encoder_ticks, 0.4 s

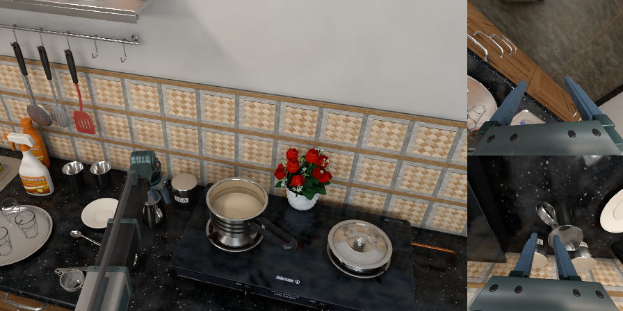R joints 31 129 146 -6 -73 17, 680 -571 936, 20 -23 -95, 73 69 -1, 32. L joints 5 140 161 0 -90 0, 752 229 924, 0 0 -100, -8 100 0, 80. Torso joints 674. Camera -390 -239 2014, 67 -39 -63, -50 -87 0
2399,129,146,1985,1219,2237,32,2103,140,161,2047,1028,2046,80,674

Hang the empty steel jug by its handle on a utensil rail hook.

2376,98,114,1894,1397,2321,32,2104,140,162,2048,1028,2046,80,674
